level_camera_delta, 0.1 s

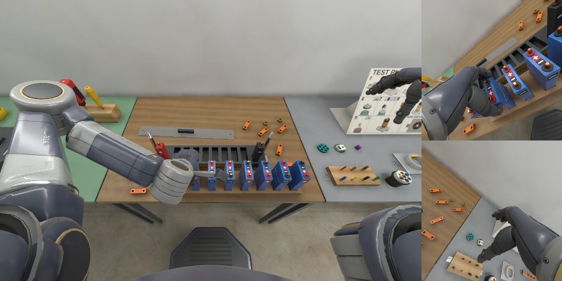R 495 307 345, 1 100 0, -1 0 100, 96, tips 15 -12 123, 21 106 124, 4 106 125, -13 107 122, -28 104 102. L -61 506 230, 0 100 0, 0 0 -100, 68, tips 15 -6 124, 24 -88 125, 6 -88 125, -10 -40 66, -21 -39 60. Base. Head 0 54. Camera 630, 0 81 58, 100 0 0

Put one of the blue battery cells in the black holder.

R500500500t500500500 L500500501500500500484t500492500i500503500m500501499r500500499l500500500 B500500500
